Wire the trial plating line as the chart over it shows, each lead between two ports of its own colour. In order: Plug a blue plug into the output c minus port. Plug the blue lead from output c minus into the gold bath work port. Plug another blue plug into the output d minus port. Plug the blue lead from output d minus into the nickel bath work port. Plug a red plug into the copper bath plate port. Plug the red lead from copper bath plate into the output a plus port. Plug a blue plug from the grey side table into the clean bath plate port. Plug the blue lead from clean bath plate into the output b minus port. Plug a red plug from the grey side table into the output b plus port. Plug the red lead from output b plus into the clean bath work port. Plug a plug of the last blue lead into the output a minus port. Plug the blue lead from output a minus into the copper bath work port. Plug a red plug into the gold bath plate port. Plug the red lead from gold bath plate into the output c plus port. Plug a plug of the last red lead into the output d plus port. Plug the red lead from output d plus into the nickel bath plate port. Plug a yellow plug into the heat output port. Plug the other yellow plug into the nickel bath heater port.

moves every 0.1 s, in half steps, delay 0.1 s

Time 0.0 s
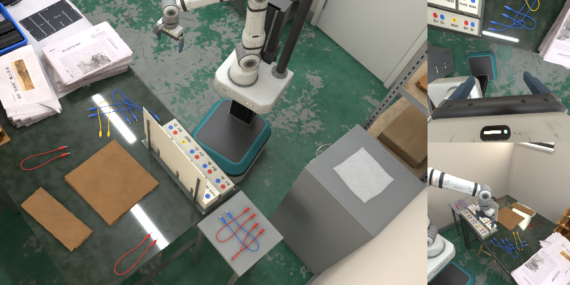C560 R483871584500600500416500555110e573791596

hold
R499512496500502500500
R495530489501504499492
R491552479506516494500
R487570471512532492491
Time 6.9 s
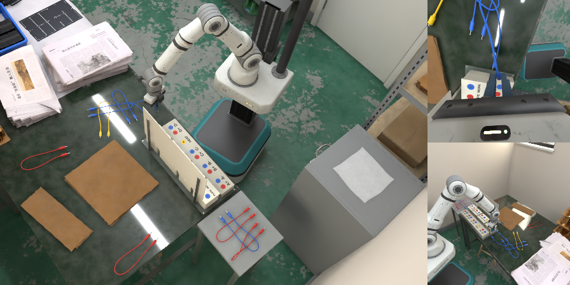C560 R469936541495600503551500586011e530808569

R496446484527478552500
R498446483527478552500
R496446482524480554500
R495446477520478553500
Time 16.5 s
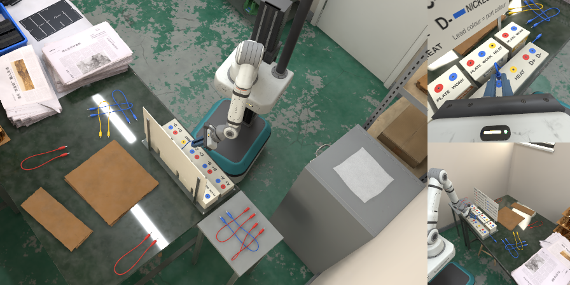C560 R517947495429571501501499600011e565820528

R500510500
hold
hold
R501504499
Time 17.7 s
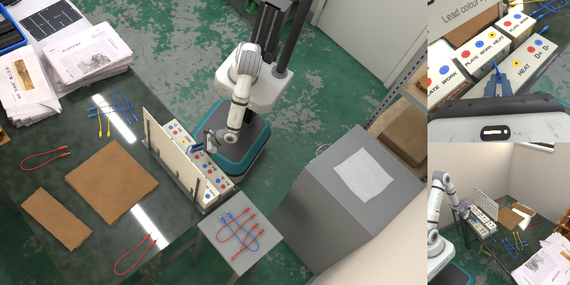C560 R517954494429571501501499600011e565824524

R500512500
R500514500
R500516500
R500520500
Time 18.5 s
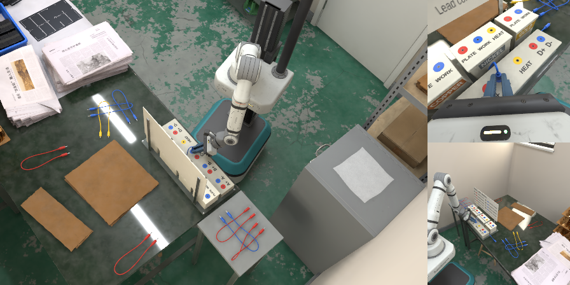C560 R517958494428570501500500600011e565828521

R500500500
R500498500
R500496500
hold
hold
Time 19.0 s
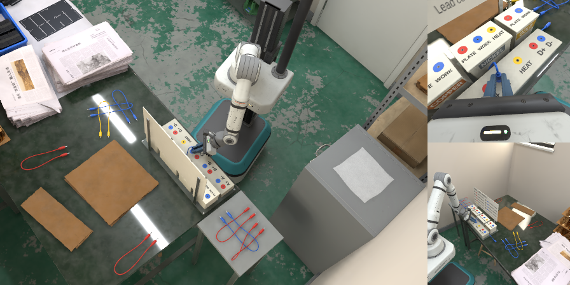C560 R517958494429571501500499600011e564827522

R500498500499500501514
R500496500
R508480500
R520460501501500499500
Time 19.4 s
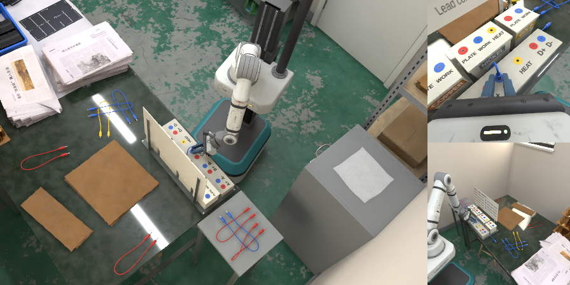C560 R518956494429571500500500600025e565826522

R531430501502496493500
R535408505500492486500
R528402518501482472500
R516408532505472462500
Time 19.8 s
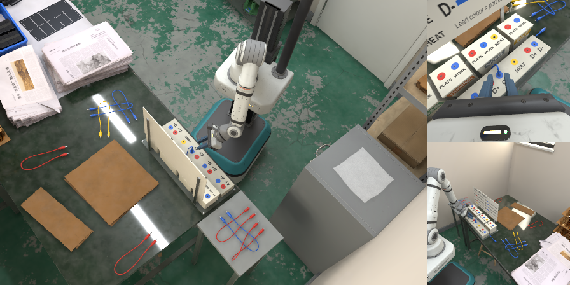C560 R524940495437578497494499600025e569810539

R505422537505466462500
R501436533507464466500
R499450528506468472500
R498456527508472476500
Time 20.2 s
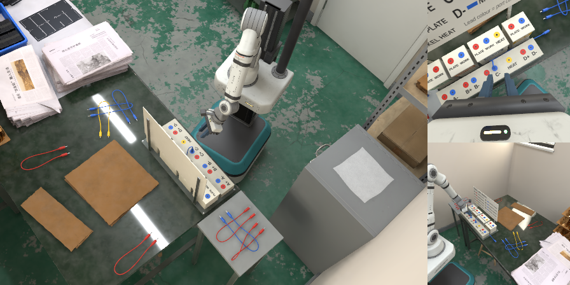C560 R525926502459591488470500596025e567798562

R498458527508474479500
R498458527510474479500
R498454530512470478500
R498448532515466475500
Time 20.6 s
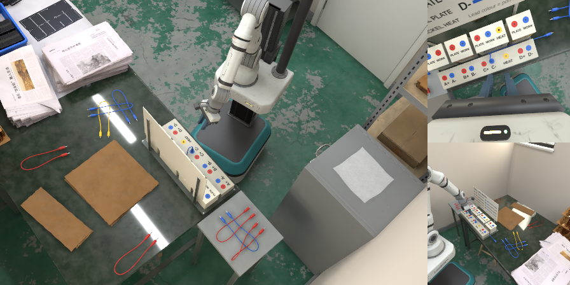C560 R524917508476596488453499588025e568794574

R492444541519462471500
R483446549522456471500
R460470557519450476500
R440500562515446486500
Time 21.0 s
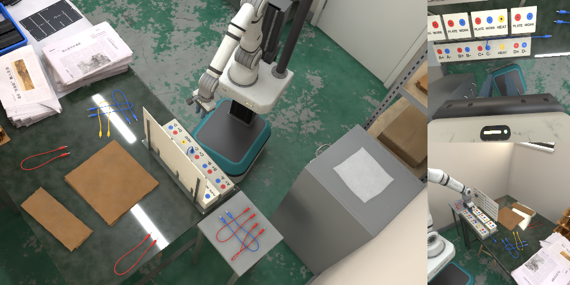C560 R520907517496600496429500570025e567793580

R426536556510444493500
R422560546504442499500
R421574539503440500500
R421574536501440501500
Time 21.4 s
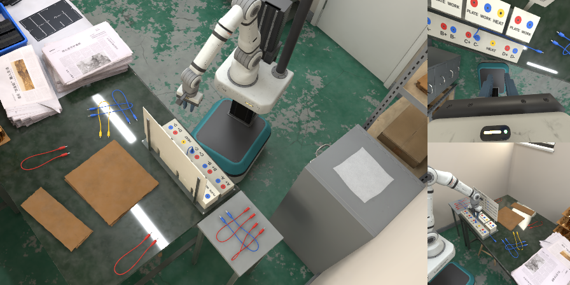C560 R504917527501600499407501536025e556796575

R421572536507440502500
R424572536514442500500
R428572535521444502500
R427570533524446502503
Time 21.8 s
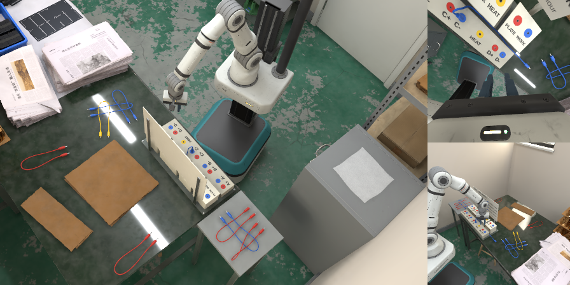C560 R489931534500600507400500497025e540804568

R427566533525446506500
R427566533527446508500
R430568533527444511500
R428570532525446512500
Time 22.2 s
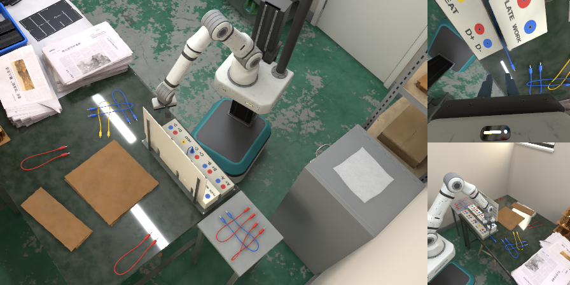C560 R474945541490597523408500460028e527814560

R428576532522452515500
R433578528521462516500
R454570519515476513500
R477554508
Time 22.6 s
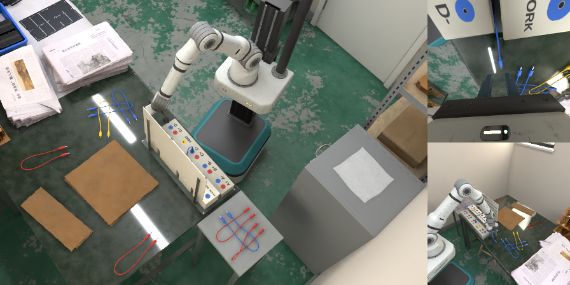C560 R462960547475591532422501438028e517826555

R493530501501496504500
R497512500
hold
hold
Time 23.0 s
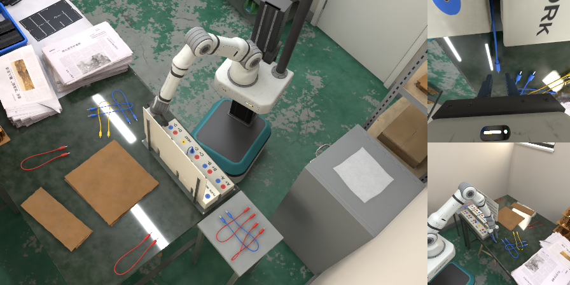C560 R461963547473591532423500436028e515828554

R503514497500500500495
R504530496
R503538497
R501534499
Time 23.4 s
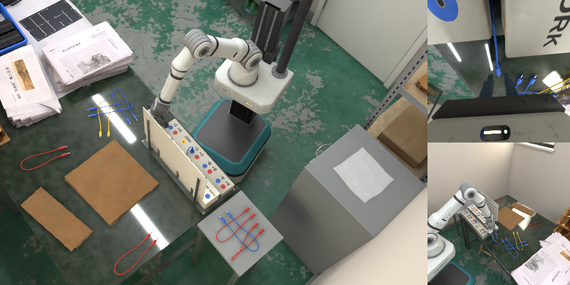C560 R461968547473591532423500436023e513832552

R501526501
R501518501
hold
R500502500
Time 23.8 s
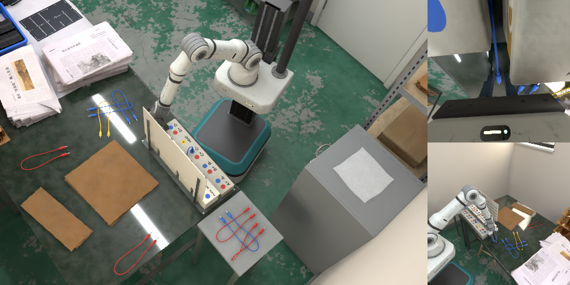C560 R461972547473591532423500436023e511835550

R500500500500500500477
hold
hold
hold
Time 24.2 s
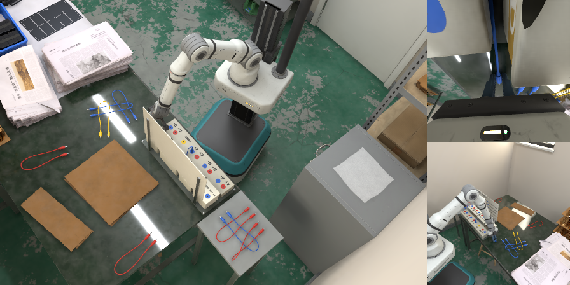C560 R461972547473591532423500436011e511835550

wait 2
R500498500
R500492500
R500484500
R500472500
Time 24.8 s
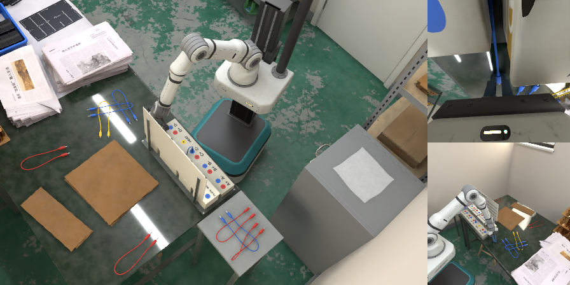C560 R461971547473591532423500436011e512834551

R500466500
R500466500
R501472501
R500482500
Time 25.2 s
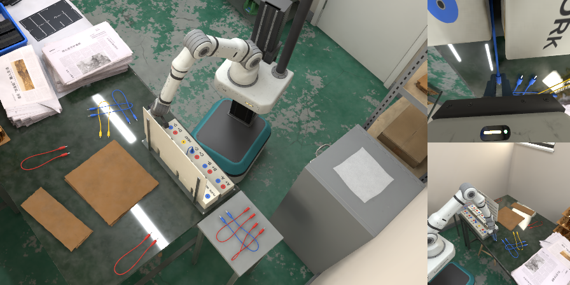C560 R461965547473591532423500436011e514829553

hold
hold
hold
R510482493497502497500
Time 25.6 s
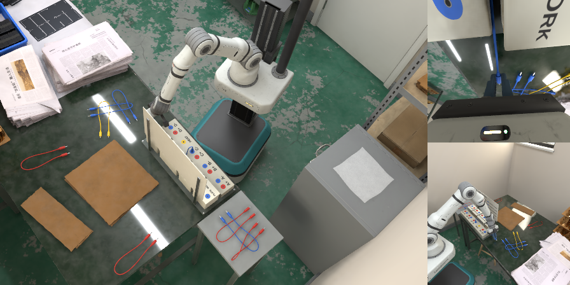C560 R461964547473591532423500436011e515829553

R522464485492504491500
R530448480479512484500
R533446480465520475500
R532444478456524471500
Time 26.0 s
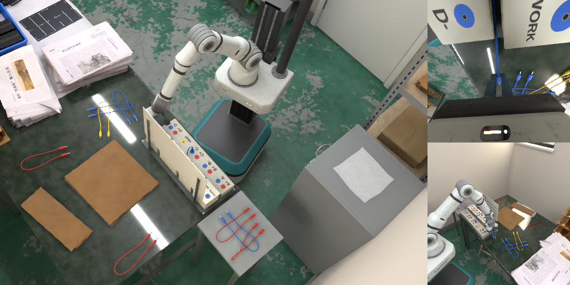C560 R466956544482595525419500441011e520821559

R532444475453524470500
R532444473451524472500
R530444471450524473500
R526444470447524476500
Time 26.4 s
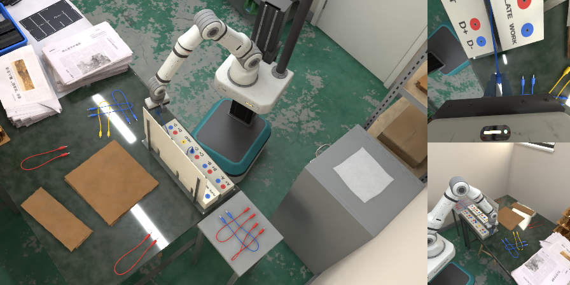C560 R472945539503600494410500455011e523813570

R524444464447524479500
R517448457447524482500
R506454451445524483500
R492466445444524484500
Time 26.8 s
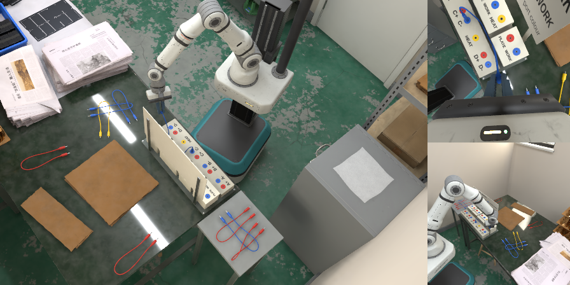C560 R476934531513590458404500471011e525810577

R479478440444524487500
R469490438444524490500
R465502442444526493500
R469522450445524497500
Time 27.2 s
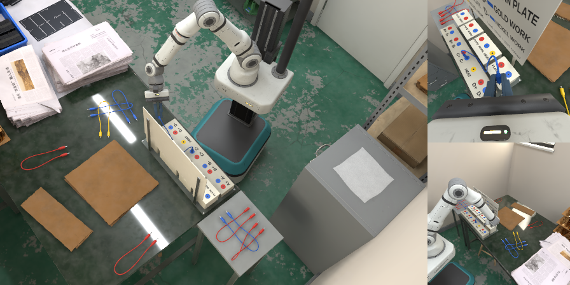C560 R472930519510566426401501487011e516816578

R474542461452522499500
R484552477469516499500
R493548493486508500500
R500530500
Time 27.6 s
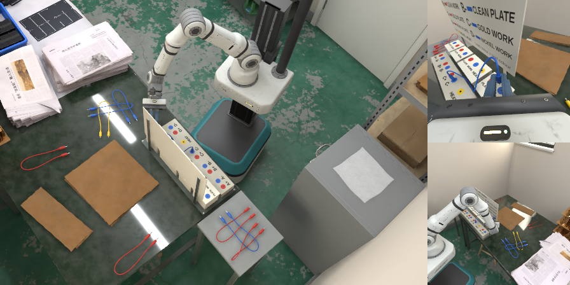C560 R468938512500543410400500500011e504829575

hold
R500502500
hold
hold
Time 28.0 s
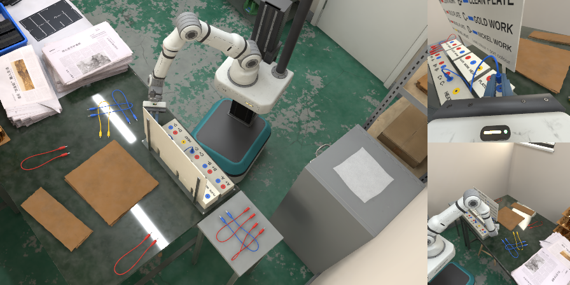C560 R468941512500542409400500500011e503830575

hold
R499510501
R500520503
R500522503
R499516501
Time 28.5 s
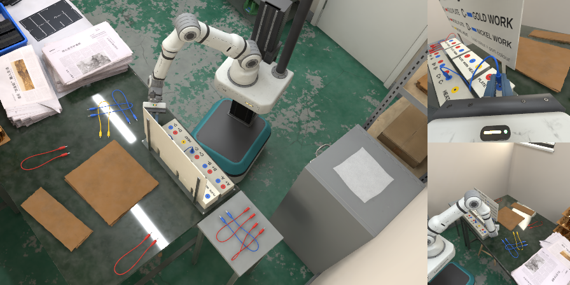C560 R468944512500542409400500500011e502832575

R500510500
R500510500
R500510500
R500512500
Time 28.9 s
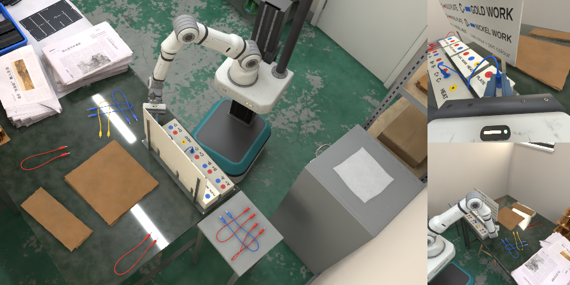C560 R468946512500542409400500500011e500834575

R500516500500500500500
R500518500
R500520500
R500522500
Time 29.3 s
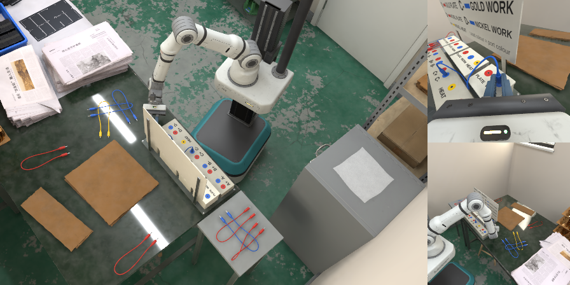C560 R468948512500541409400500500011e499836574

R500522500
hold
R500508500
R500504500
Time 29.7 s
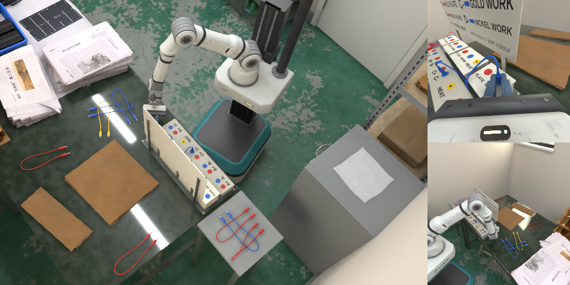C560 R468949512500540408400500500011e498837574

R500502500
R500500500
hold
hold
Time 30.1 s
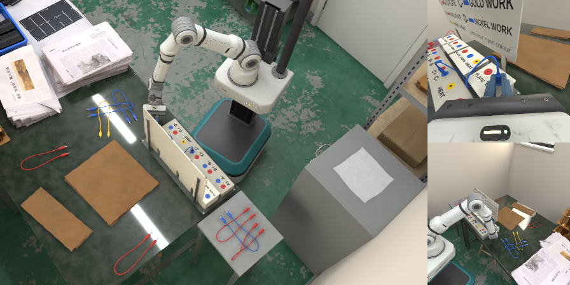C560 R468949512500542409400500500011e499836574

R500500500500500500514
R500498503
R501482513
R501462530503502500500
R500436547511504500500
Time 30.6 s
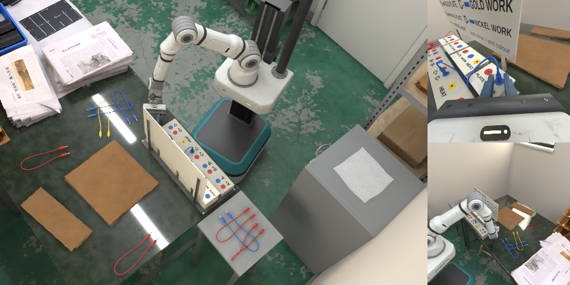C560 R468945515499542409400500501025e501833576

R500424558521510499500
R498434557534518498500
R497456552545526496500
R494472549551532493500
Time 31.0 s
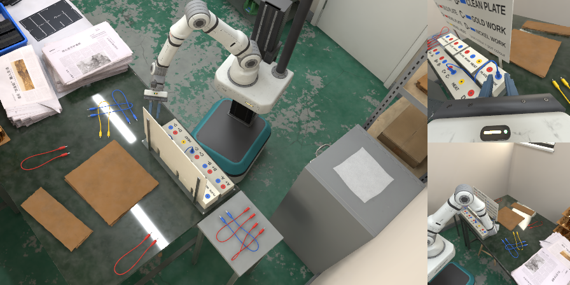C560 R467933526490561421401500513025e517815582

R494478549550534489500
R496480548547534486500
R495482547543534484500
R495484541537532487500
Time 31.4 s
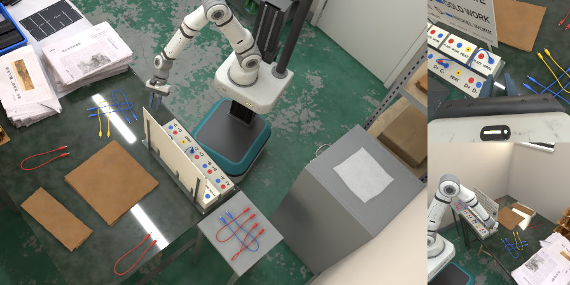C560 R466928536481584449407501536025e531805582

R493486537531528487500
R495488532530526485500
R495488535530526482500
R496486540533530477500
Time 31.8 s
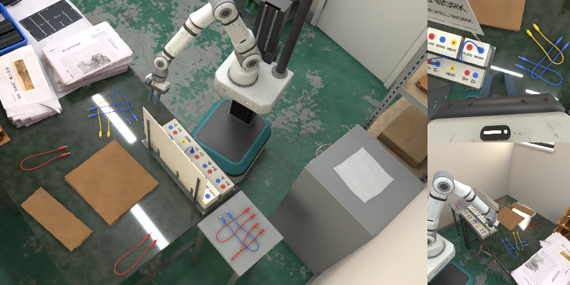C560 R465925543483594471415501553025e536802581

R496484548536534474500
R494484552538536470500
R496482554538538467500
R496482554535538464500
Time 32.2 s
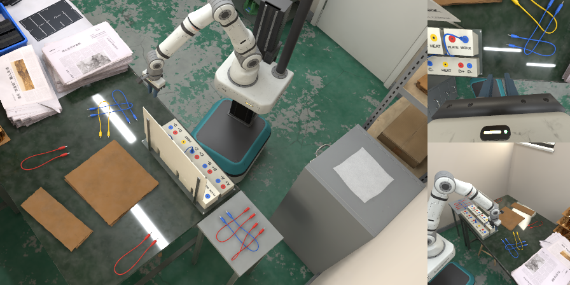C560 R464922553499600498431500572025e533804579

R496482551532538461500
R496482551527538458500
R496480551525538457500
R496480551522536457500
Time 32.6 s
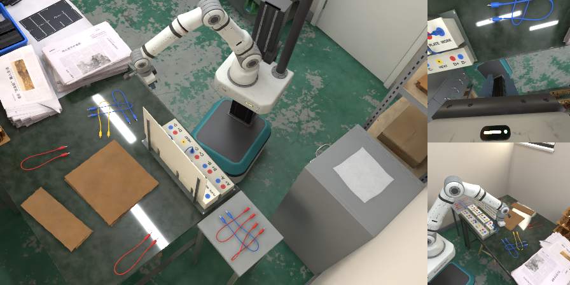C560 R463918564528595515453500588025e522812578

R496484551520536454500
R492492549515538452500
R483500543513538452500
R477520522510540455500
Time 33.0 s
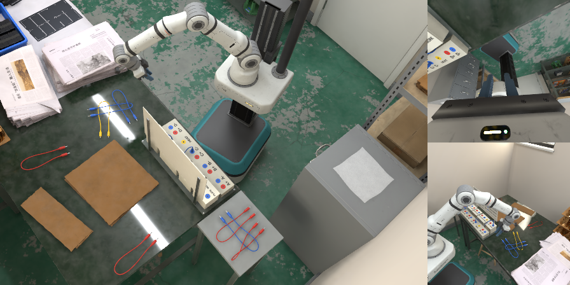C560 R461915574560579514478500597025e506825582

R472542499504544460503
R470558477499552473500
R469564461499558487500
R470566451499562499500
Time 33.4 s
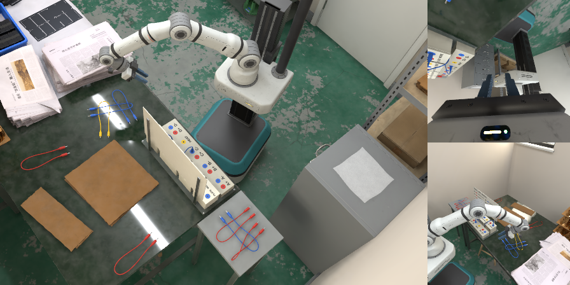C560 R455925570576565491512499599028e492843586

R470568448499562501500
R470568448499562501500
R469568450499562501500
R467568448499564501500
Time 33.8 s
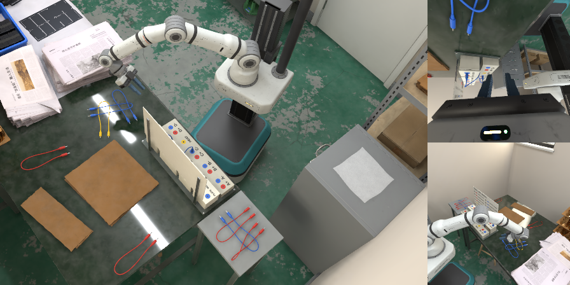C560 R449939560565565460553499585028e488850589

R469570450499562501500
R467578448499558501500
R467582451500552503500
R475576465500534503500
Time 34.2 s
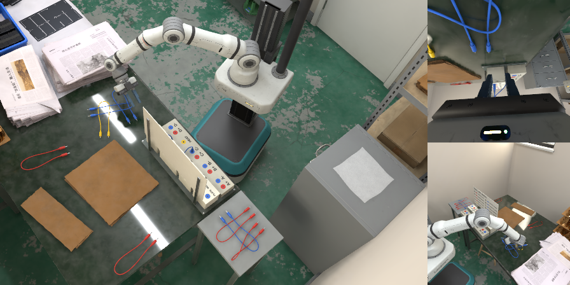C560 R442955550545564438582499558028e486855591

R488558481500518503500
R496534493
R499512499499502501500
hold
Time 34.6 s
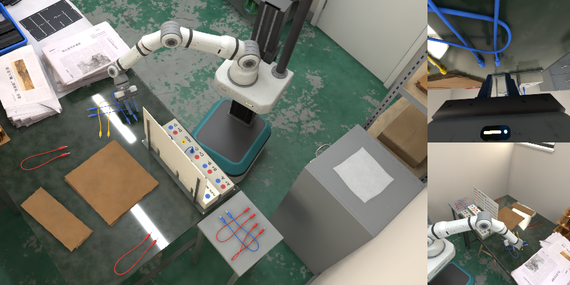C560 R441963548539565435586500551028e485860590

hold
R499514499500500500495
R501528499
R501536499497498500500
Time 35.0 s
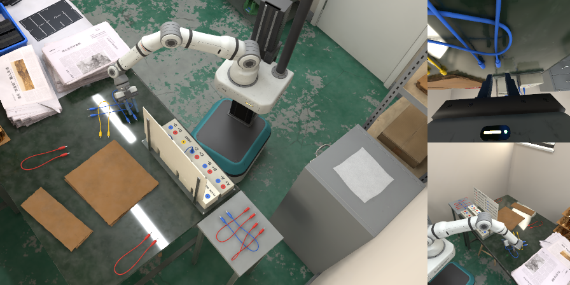C560 R441965548540564435586500552023e484862590

R500532500
R500524500
R500516500
R500508500
